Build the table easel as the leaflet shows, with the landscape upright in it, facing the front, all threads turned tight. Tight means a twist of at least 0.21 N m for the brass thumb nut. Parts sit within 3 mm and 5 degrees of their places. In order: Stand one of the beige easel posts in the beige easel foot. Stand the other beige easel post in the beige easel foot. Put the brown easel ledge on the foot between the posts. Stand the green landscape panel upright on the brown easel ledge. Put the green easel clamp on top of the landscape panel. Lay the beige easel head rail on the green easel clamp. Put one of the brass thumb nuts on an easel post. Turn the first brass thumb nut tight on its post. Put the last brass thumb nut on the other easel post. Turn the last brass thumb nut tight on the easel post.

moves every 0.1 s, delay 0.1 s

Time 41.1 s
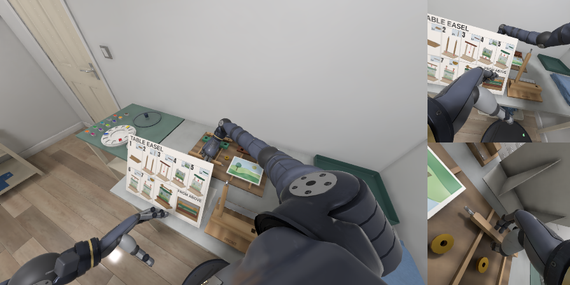C545 R490664385470594516456501410026t515526624i524568625m506567625r490540566l478539559e550605335 L456623280576564494492500400096t515512623i521394624m504394625r487393622l472396602e371582194 E462544

Rt500504500i500495500m500496500
Rt499504500i500495500m500496500
Rt499504500i500495500m500496500
Rt500504500i500495500m500496500
Rt500504500i500495500m500496500
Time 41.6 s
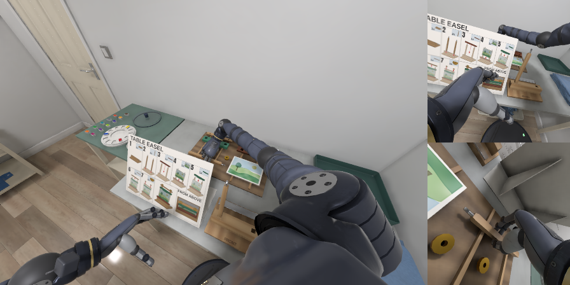C545 R490664385470594515456500410014t515531624i524560626m506561625r490540566l478539559e550605335 L456623280576564494492500400096t515512623i521394624m504394625r487393622l472396602e371582194 E462544

Rt500503499i499498499m500499499
Rt501510497i499496498m500497498r500501498l501500499
Rt502516494i498493497m500495497r500500497l501500497
Rt502517494i499492497m500493497r500500497
R500499500i499491497r500500497l501500497
R500496500m499492497r500500497
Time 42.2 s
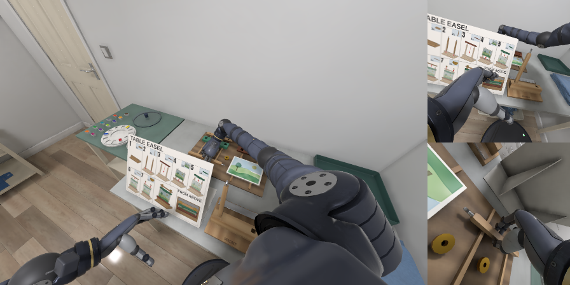C545 R490664385470594515456500410011t515534624i524559625m506560625r490540563l479539557e550605335 L456623280576564494492500400096t515512623i521394624m504394625r487393622l472396602e370582194 E462544

R500491500i498491497r500500497l500500498
R500484499499501500500r500500497l500500498
R501477497498503500500e512494502
R502473495496506499500r500501497l500501498
R503473492494509499500
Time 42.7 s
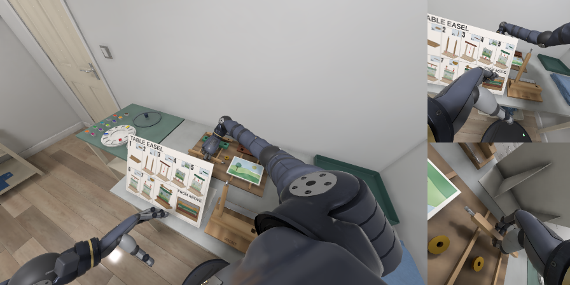C545 R490658384470594515454499411011t515533624i524559625m506560625r490540559l479540554e553604335 L456623280576564494492500400096t515512623i521394624m504394625r487393622l472396602e371582194 E462544

R504473489491512498500
R505474487489514498500r499501499l500501499
R507475485488514497500
R508475484488514497500
R510475483488514497500r500502499l500501499
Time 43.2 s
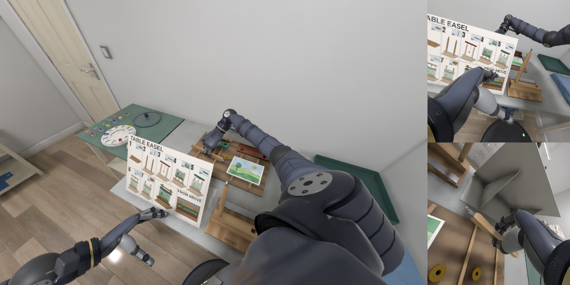C545 R493644378476597505435488425011t515533624i524559625m506560625r490541557l478541552e562602334 L456623280576564494492500400096t515512623i521394624m504394625r487393622l472396602e371582194 E462544

R511477482487514497500
R512477481487513496500
R513478479486512496500
R514479478486512496500
R515480477486512496500
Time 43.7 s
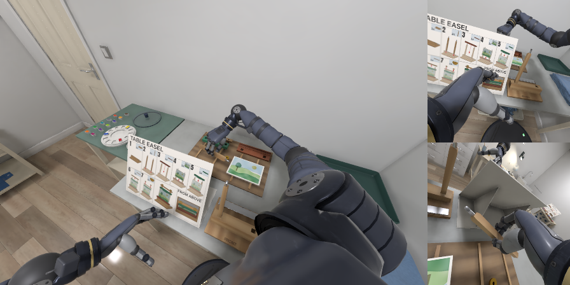C545 R499631367482597487418478447011t515533624i524559625m506560625r490543556l478542551e574600329 L456623280576564494492500400096t515512623i521394624m504394625r487393622l472396602e370582194 E462544

R517481476485511496500e528486489
R518483475484510496500
R518484475484510496500
R518486474484510496500
R519487473484510496500
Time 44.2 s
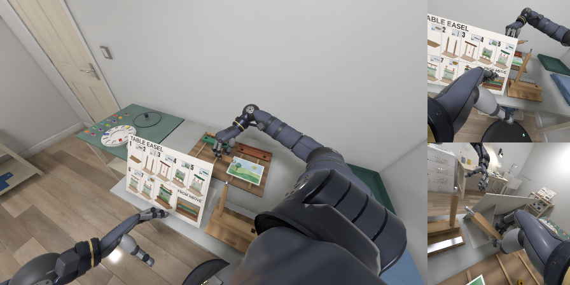C545 R508621353484592464408473473011t515533624i524559625m506560625r490543556l478542551e589593323 L456623280576564494492500400096t515512623i521394624m504394625r487393622l472396602e370582194 E462544

R520489473484509496500
R521490472484508496500
R520492472483508496500
R520494471482508497500
R520495471483507497500
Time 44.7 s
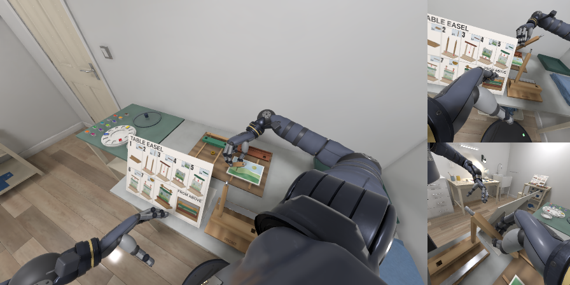C545 R518615337482579441403476497011t515533624i524559625m506560625r490543556l478542551e602589310 L456623280576564494492500400096t515512623i521394624m504394625r487393622l472396602e370582194 E462544

R520497471483507497500
R519499472482507497500
R518501472482507497500t501515495e510505466
R518503472483506498500e510502466
R517504473482506498500
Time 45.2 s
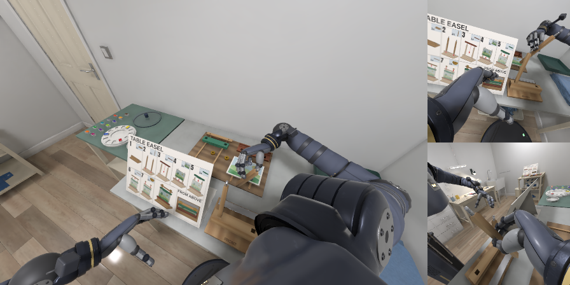C545 R528613321475557422403483518011t515533624i524559625m506560625r490543556l478542551e608594291 L456623280576564494492500400096t515512623i521394624m504394625r487393622l472396602e370582194 E462544

R516506474482506498500
R515508474482506498500e499510463
R513511475483506499500e496513463
R510514477483506499500
R508516481484505499500
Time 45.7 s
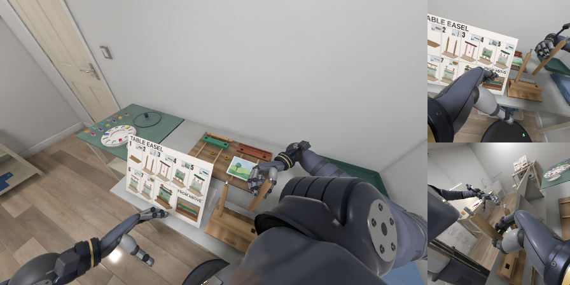C545 R536615306466530411406494534011t515533624i524559625m506560625r490543556l478542551e609597271 L456623280576564494492500400096t515512623i521394624m504394625r487393622l472396602e370582194 E462544

R505518486488504499500
R502518490493503499500
R501514495
R500509498499500500500
R499504499
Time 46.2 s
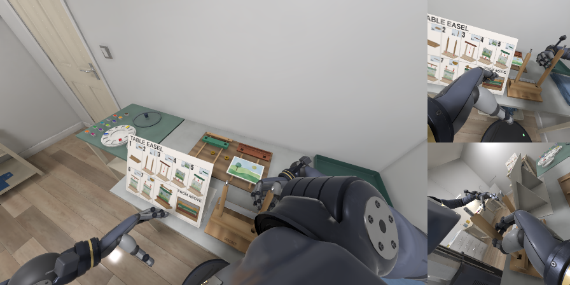C545 R539623299460514410409502541011t515533624i524559625m506560625r490543556l478542551e608598263 L456623280576564494492500400096t515512623i521394624m504394625r487393622l472396602e370582194 E462544

hold
R500500500
hold
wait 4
R501501500500501499500
R502503500501502499500
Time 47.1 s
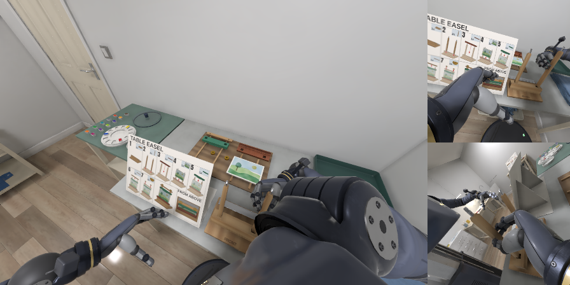C545 R538625299460513409409502541011t515533624i524559625m506560625r490543556l478542551e608599263 L456623280576564494492500400096t515512623i521394624m504394625r487393622l472396602e370582194 E462544

R502503500501503499500
R502503501501503499500
hold
hold
hold
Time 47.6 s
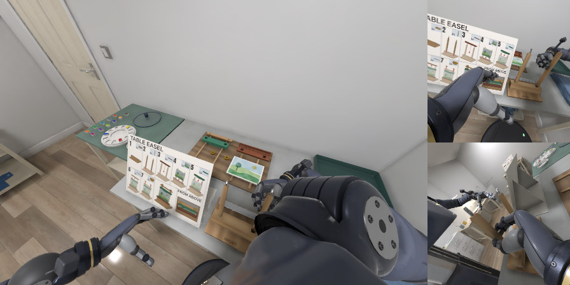C545 R539626299456515411411503545011t515533624i524559625m506560625r490543556l478542551e608599261 L456623280576564494492500400096t515512623i521394624m504394625r487393622l472396602e370582194 E462544

hold
hold
hold
R498501499
R497502498
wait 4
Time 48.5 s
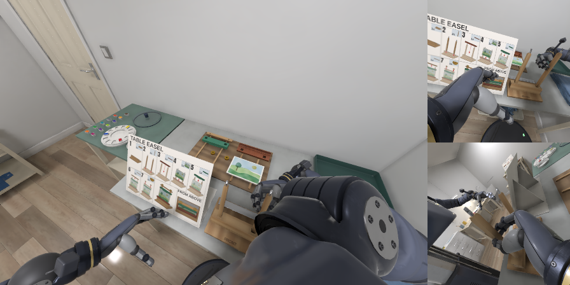C545 R538627299456515411411503545011t515533624i524559625m506560625r490543556l478542551e608599261 L456623280576564494492500400096t515512623i521394624m504394625r487393622l472396602e370582194 E462544

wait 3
R500502500
R500503500
R500504499
R500500500
hold
Rt498515495m500492496
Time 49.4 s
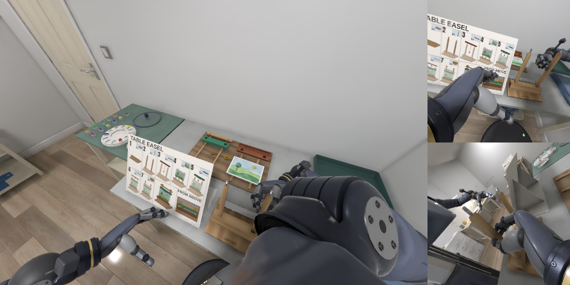C545 R538627299456515411410503544011t516533624i524559625m506560625r490543556l478542551e608599261 L456623280576564494492500400096t515512623i521394624m504394625r487393622l472396602e371582194 E462544

hold
hold
hold
hold
R500499499
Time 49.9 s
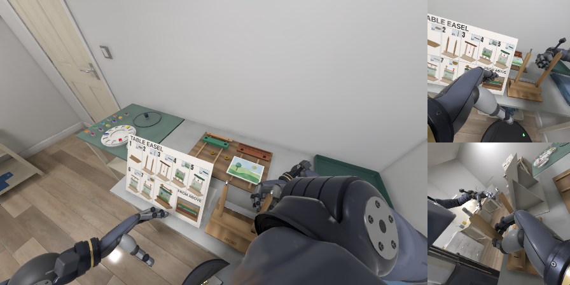C545 R538627299456515411411503545011t515533624i524559625m506560625r490543556l478542551e608599261 L456623280576564494492500400096t515512623i521394624m504394625r487393622l472396602e370582194 E462544

R500499498
R500499498
hold
hold
R500501500
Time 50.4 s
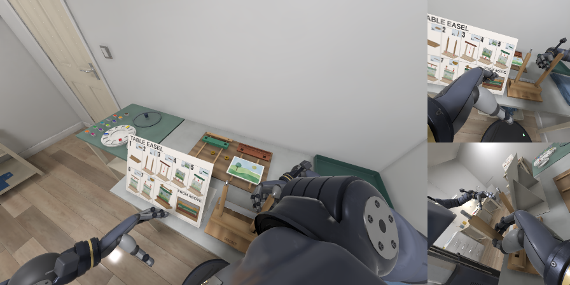C545 R538626298456515411411503545011t514533624i524558625m506560625r490543556l478542551e608599260 L456623280576564494492500400096t515512623i521394624m504394625r487393622l472396602e370582194 E462544

R500502499
R499503499
R499505499
R500500500
R501499500500500500500
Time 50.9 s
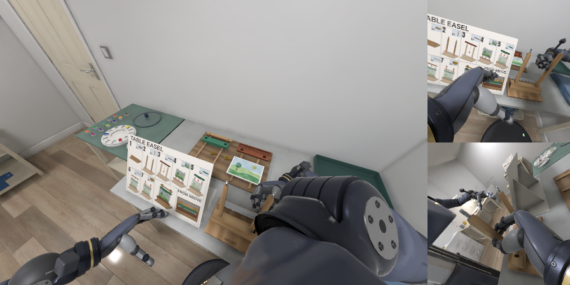C545 R538627298456515411410503544011t514533624i524558625m507560624r490543556l478542551e607599260 L456623280576564494492500400096t515512623i521394624m504394625r487393622l472396602e371582194 E462544

R500499500
Rt502516495
hold
hold
R501497500
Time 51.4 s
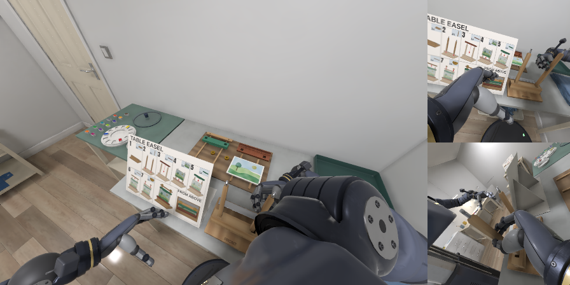C545 R538627298456515411410503544011t514533624i524558625m506560624r490543556l478542551e607599260 L456623280576564494492500400096t515512623i521394624m504394625r487393622l472396602e370582194 E462544

R501493501
R501492501
R500493501
R500496501
hold
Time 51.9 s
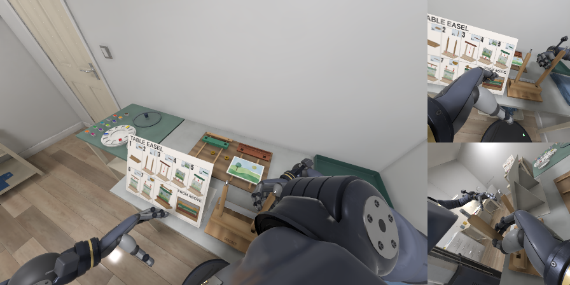C545 R539624299456515411411503545011t514533624i524558625m506560624r490543556l478542551e608598260 L456623280576564494492500400096t515512623i521394624m504394625r487393622l472396602e370582194 E462544

hold
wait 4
R500500501498500499500
R501500502496500497500e498504500
R501501502496500497500
R500502501497500498500e495507499
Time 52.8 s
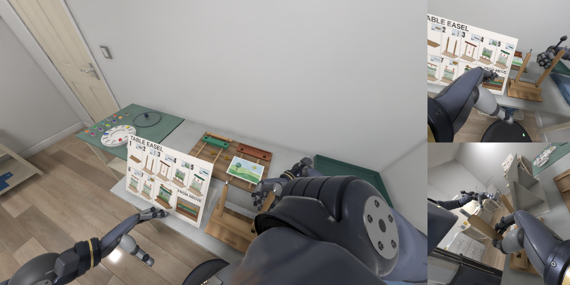C545 R539624299457513411411506544011t514533624i524558625m506560624r490543556l478542551e608599260 L456623280576564494492500400096t515512623i521394624m504394625r487393622l472396602e370582194 E462544

R499503500e495507499
R499505499
R500505499
R500504499
hold
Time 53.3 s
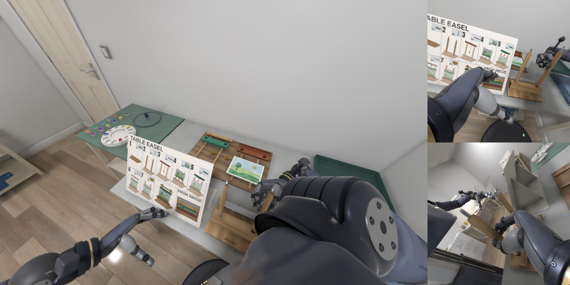C545 R539626299457511411411509544011t514533624i524558625m506560624r490543556l478542551e606601260 L456623280576564494492500400096t515512623i521394624m504394625r487393622l472396602e370582194 E462544

Rt503516495
hold
hold
hold
hold
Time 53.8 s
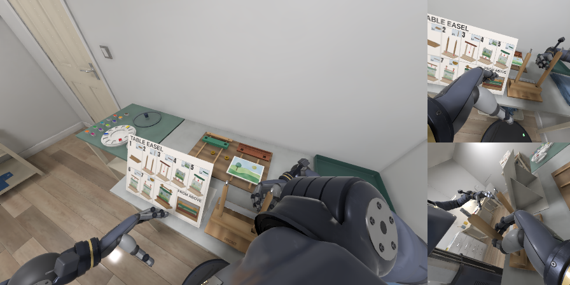C545 R539626299457512411411509544011t515533624i524558625m506560624r490543556l478542551e606602260 L456623280576564494492500400096t515512623i521394624m504394625r487393622l472396602e370582194 E462544

hold
R499501500
R499503501
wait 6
R499500500
R499500499
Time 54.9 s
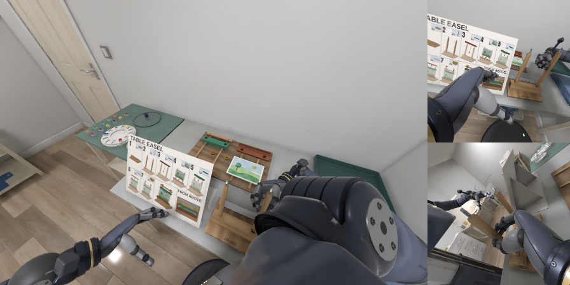C545 R538627299457512411411509544011t515533624i524558625m506560624r490543556l478542551e606602260 L456623280576564494492500400096t515512623i521394624m504394625r487393622l472396602e370582194 E462544

R499501499
R499502499
hold
R499502500
R499503499
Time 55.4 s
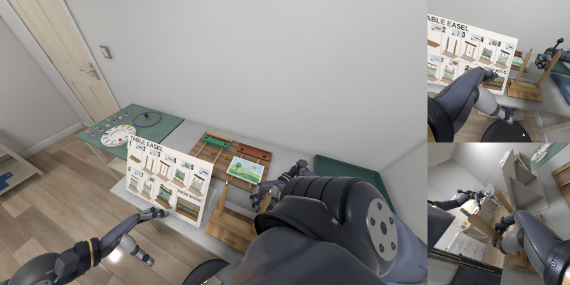C545 R538628299457512411411509544011t515533624i524558625m506560624r490543556l478542551e606602260 L456623280576564494492500400096t515512623i521394624m504394625r487393622l472396602e370582194 E462544

R500503499
R500503499
R500503499
R501504499501500501500
R501504499
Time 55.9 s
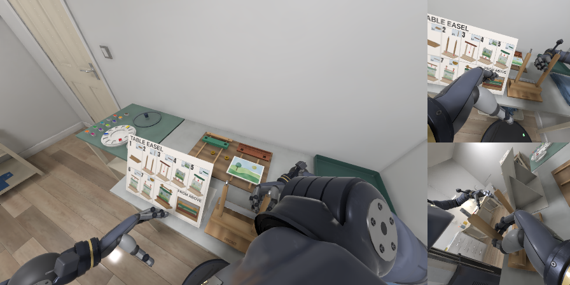C545 R538629299457512411411509544011t515533624i524558625m506559624r490543556l478542551e605603260 L456623280576564494492500400096t515512623i521394624m504394625r487393622l472396602e370582194 E462544

R501505499
R501505498500499501500
R500505498
R499505499
R500506499
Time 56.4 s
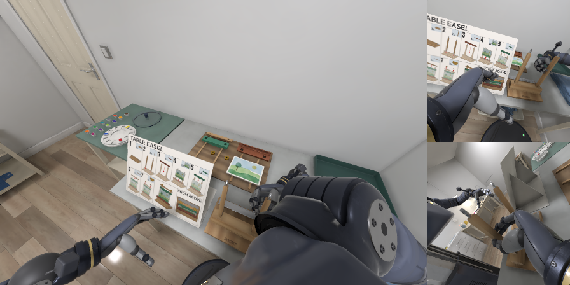C545 R538632298457511410410507543011t515533624i524558625m506559624r490543556l478542551e604604260 L456623280576564494492500400096t515512623i521394624m504394625r487393622l472396602e370582194 E462544

R500506499
R499505499
R499505499
R500505499
R500504499501500500500
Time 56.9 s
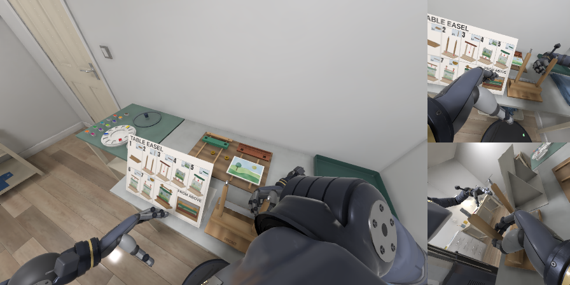C545 R538635297457511410410507543011t515533624i524558625m506559624r490543556l478542551e603605260 L456623280576564494492500400096t515512623i521394624m504394625r487393622l472396602e370582194 E462544

R500502499
hold
R500500500t501516495i499493498
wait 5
Rt501508498i499496499m500496499
Rt501500500i500499500m500499500
Rt500499500i500502500m500501500
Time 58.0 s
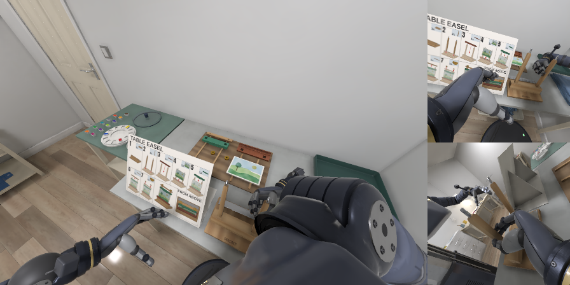C545 R538636297457512410410506544012t515532624i524559626m507560625r490543556l478542551e603606260 L456623280576564494492500400096t515512623i521394624m504394625r487393622l472396602e370582194 E462544

Rt500498500i500503500m500503500
Rt500497500i500504500m500504500
Rt500493500i500509500m500508500r500499502l500499501
Rt500493500i500510500m500508500r500497503l501498505
Rr500499505l500499503
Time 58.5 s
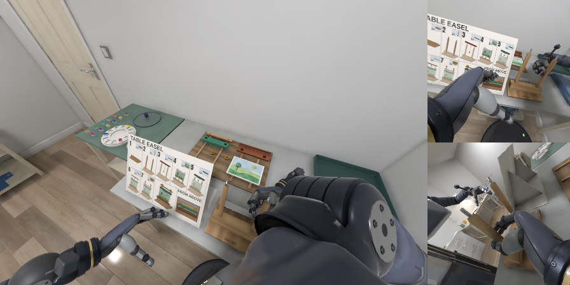C545 R538636297457512410410506544025t515526624i524566626m507567625r490542557l478542552e603606260 L456623280576564494492500400096t515512623i521394624m504394625r487393622l472396602e370582194 E462544

Rr500499503l501498505
Rt500499500m500501500r500500502l500500503
Rr500500502
Rr500500502l500500502
Rr500500502
Rr500500502
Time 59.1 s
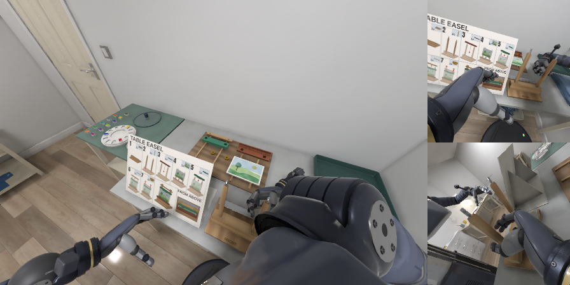C545 R538636297457512410410506544033t515523624i524572626m507571625r490541562l478540558e603606260 L456623280576564494492500400096t515512623i521394624m504394625r487393622l472396602e370582194 E462544

Rr500500502l501500501
Rr500500502
Rl501499501
R501501502r500499501
R502501505
R504502511500501499500r500500501
R507504518501502498500
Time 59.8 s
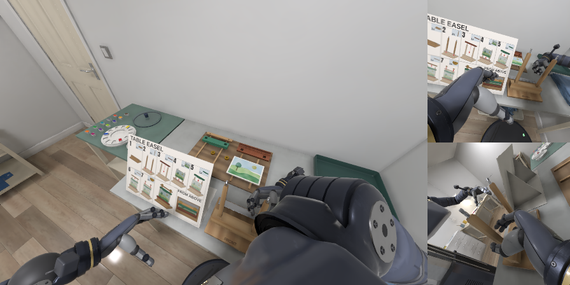C545 R538636299457512410410507544034t515523624i524572626m507571625r490540566l479539560e603606261 L456623280576564494492500400096t515512623i521394624m504394625r487393622l472396602e370582194 E462544

R509505523503503495500
R509506526505506492500
R508506528506508489500t500492500i500508500m500508500
R508505528507509487500t500483500i500516500m500517500
R507505529508510486500t500483500i500516500m500516500
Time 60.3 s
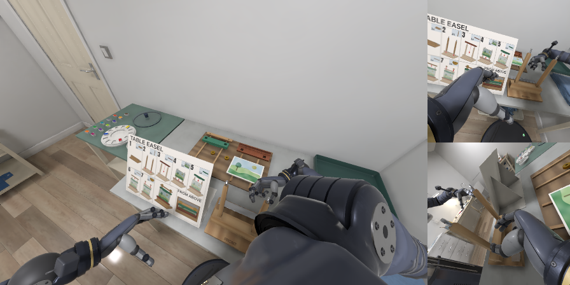C545 R543640312451525416417515553042t515519624i524576626m507576625r490540566l479539560e604605266 L456623280576564494492500400096t515512623i521394624m504394625r487393622l472396602e370582194 E462544

R506505530509511486500
R505504531508511486500
R505504531508511486500
R505504532508511486500e506491507
R504504533508512487500e505491508
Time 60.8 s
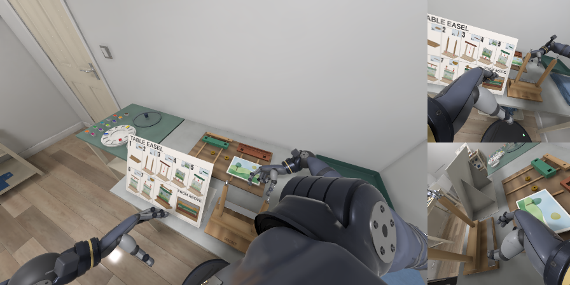C545 R546643330446550433435526571070t515504624i524589626m507589625r490540566l479539560e607601269 L456623280576564494492500400096t515512623i521394624m504394625r487393622l472396602e370582194 E462544

R504503533508512487500
R504502534508512487500
R503502534508512487500
R503502535508512487500
R503502535508512487500
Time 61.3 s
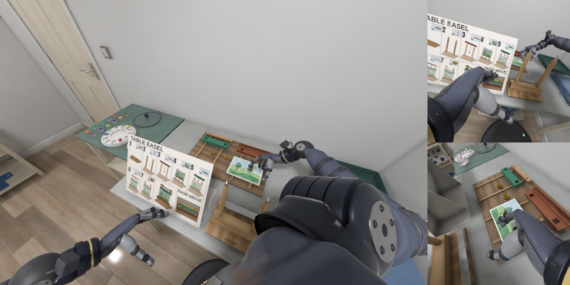C545 R548646349448572453459528587070t515504624i524589626m507589625r490540566l479539560e609597275 L456623280576564494492500400096t515512623i521394624m504394625r487393622l472396602e370582194 E462544

R502502535508512488500
R502501535508513488500
R503501534508513487500
R503501534508513487500
R503501533508513488500
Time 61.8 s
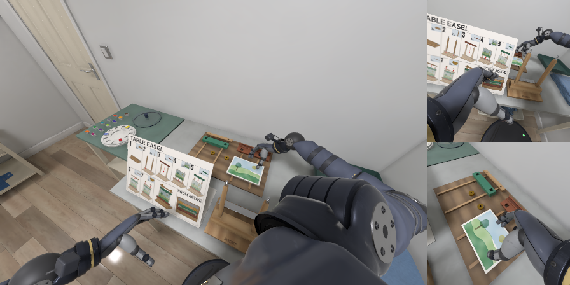C545 R550648369459588475487521597070t515504624i524589626m507589625r490540566l479539560e610594284 L456623280576564494492500400096t515512623i521394624m504394625r487393622l472396602e370582194 E462544

R503501532508513488500
R503501531508513487500
R503501530507513487500
R504502528507514488500
R505502526508514488500
